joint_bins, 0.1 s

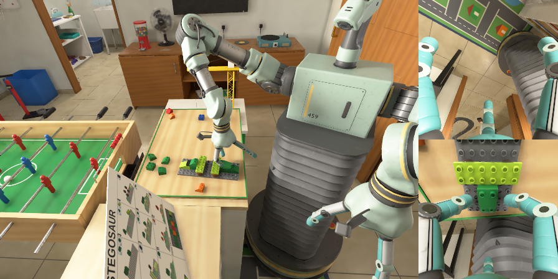R joints -38 133 10 140 -98 45 60, 288 -294 80, -4 9 -99, -99 11 5, 105, tips 0 -34 146, 30 17 147, -98 57 126. L joints 111 26 -97 81 -110 117 -74, 529 137 261, 0 0 -100, 0 -100 0, 142, tips 0 82 147, 71 -41 147, -71 -41 147. Torso joints 291. Base. Camera 862 31 708, -64 -45 -62, -54 84 -5

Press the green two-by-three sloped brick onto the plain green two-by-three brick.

128 128 129 129 124 129 132 187 128 128 128 128 128 128 128 128 128 128 128 128 128 128 128 128 255 128 128 128 128 128 128 128 128 128 128 128 128 128
